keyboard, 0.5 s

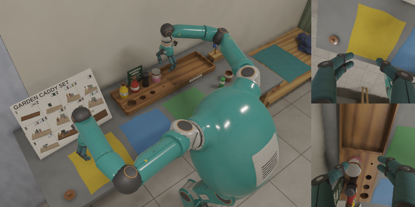R 54 1106 1295, -1 100 0, 74 1 -68, 68, tips 0 -43 145, 12 42 146, -12 41 147. L -276 1064 686, 0 100 1, 62 0 79, 53, tips 0 40 146, 12 -30 147, -12 -30 147. Base. Camera 2074, 0 74 67, 100 0 0

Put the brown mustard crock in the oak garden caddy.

R> d101 r1 w9 q10 L> a41 f8 s41 q4 x17 thumb 0 -10 -1 index 0 5 -1 middle 0 5 -1
